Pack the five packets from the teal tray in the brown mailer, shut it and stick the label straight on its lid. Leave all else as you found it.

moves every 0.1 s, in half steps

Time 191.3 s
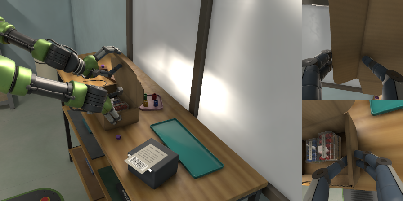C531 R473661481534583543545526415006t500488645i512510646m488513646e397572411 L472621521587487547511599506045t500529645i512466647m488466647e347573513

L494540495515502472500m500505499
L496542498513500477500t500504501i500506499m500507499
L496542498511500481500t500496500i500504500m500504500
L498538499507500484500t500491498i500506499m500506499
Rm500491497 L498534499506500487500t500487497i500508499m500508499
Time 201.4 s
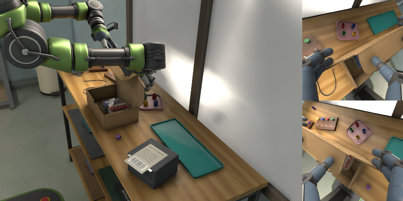C531 R493628492503581558583531453080t500451645i512548647m488548647e426570423 L467628540550581470492470405081t500549646i512451647m488451647e372570526

R477506498497540503500 L483506484498458504500
R474502499499548502500 L483500479498454504500
R471502502498550504500 L485500475498450505500m500501500
R469502506498550505500 L488500473496450505500
R468502512496548509500t500499500 L493500468495452506500
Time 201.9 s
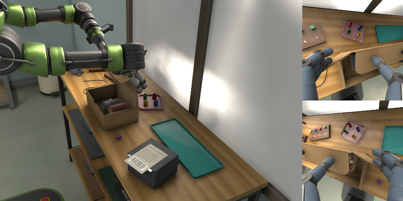C531 R488628492518582554564532430081t500452645i512548647m488551646e412572418 L465628536554583485523469408082t500550646i512451647m488449647e360572517

R468502518495546511500t500499500m500497500 L494500464492456507500m500504500
R468502523497540512500m500496500 L500500461491462509500
R468502527497532512500m500495500 L503502460491470509500t500501500m500506500
R471502529497522512500m500494501 L509502462492478507500m500507500
R475504530499514511500t500499501m500493501 L509502465490486507500
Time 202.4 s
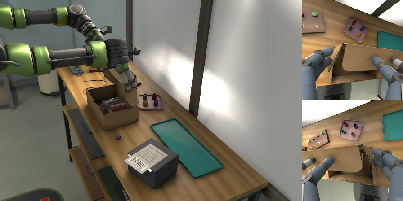C531 R483628496523585547544534417082t500451645i512548647m488552646e403573414 L465628530551586493544466417082t500550645i512451647m488449646e352573512

R483502523m500493501 L510500474m500507500
R489502515500504504500m500493500 L506500483
Rm500493500 Lm500506501
L500500496
Lm500506501
